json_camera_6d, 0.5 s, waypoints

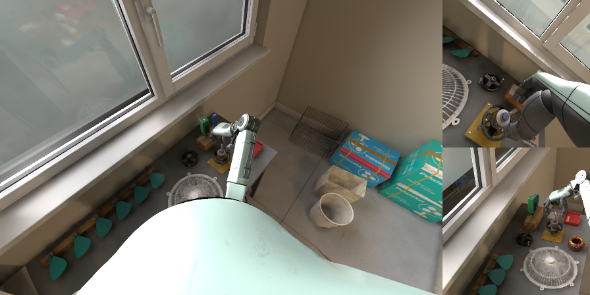R 2 -13 926, 0 56 83, -76 -54 37, 62, tips 20 16 149, 31 97 150, 8 97 150, -13 49 80. Base. Head -8 56. Camera 935, 0 -56 -83
{"arm": {"position": [0.002, -0.013, 0.926], "rotation": [-0.650, 0.629, -0.427, -0.760, -0.537, 0.365], "gripper": 0.062, "thumb": [0.020, 0.016, 0.149], "index": [0.031, 0.097, 0.150], "middle": [0.008, 0.097, 0.150], "ring": [-0.013, 0.049, 0.080]}, "base": [0.000, 0.000, 0.000], "head": [-0.132, 0.976]}

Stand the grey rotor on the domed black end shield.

{"arm": {"position": [0.002, 0.028, 0.986], "rotation": [-0.650, 0.630, -0.425, -0.760, -0.538, 0.365], "gripper": 0.062, "thumb": [0.020, 0.016, 0.149], "index": [0.031, 0.096, 0.150], "middle": [0.008, 0.097, 0.150], "ring": [-0.013, 0.049, 0.080]}, "base": [0.000, 0.000, 0.000], "head": [-0.134, 0.977]}
